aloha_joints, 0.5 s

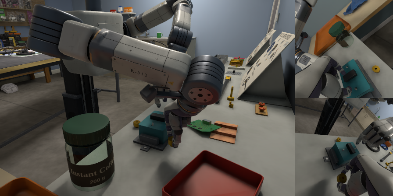R joints 95 42 -114 60 138 -91 -117, 559 -302 65, -1 0 -100, -63 78 1, 11, tips 15 28 124, 16 64 125, 7 45 62, -10 43 56, -22 42 50. L joints 114 -1 -121 86 -40 29 148, 470 -176 117, 0 1 -100, 0 100 1, 20, tips 15 -22 124, 15 -71 126, 6 -44 74, -10 -40 66, -22 -39 60. Torso joints 731. Camera 708 -724 354, -44 82 -35, 88 47 -1
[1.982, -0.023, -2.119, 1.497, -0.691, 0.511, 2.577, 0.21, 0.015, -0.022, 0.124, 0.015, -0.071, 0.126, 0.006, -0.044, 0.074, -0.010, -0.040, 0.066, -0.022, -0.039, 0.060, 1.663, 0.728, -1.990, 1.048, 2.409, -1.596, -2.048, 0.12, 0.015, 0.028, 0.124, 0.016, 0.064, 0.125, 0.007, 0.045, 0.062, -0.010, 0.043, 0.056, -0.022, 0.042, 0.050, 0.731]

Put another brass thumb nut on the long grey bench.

[1.849, -0.071, -2.064, 1.416, -0.889, 0.521, 2.691, 0.21, 0.015, -0.022, 0.124, 0.015, -0.072, 0.126, 0.006, -0.044, 0.075, -0.010, -0.040, 0.067, -0.021, -0.039, 0.060, 1.589, 0.778, -1.996, 1.043, 2.437, -1.413, -1.938, 0.00, 0.016, 0.044, 0.119, 0.018, 0.047, 0.120, 0.007, 0.045, 0.062, -0.011, 0.043, 0.056, -0.022, 0.042, 0.050, 0.730]
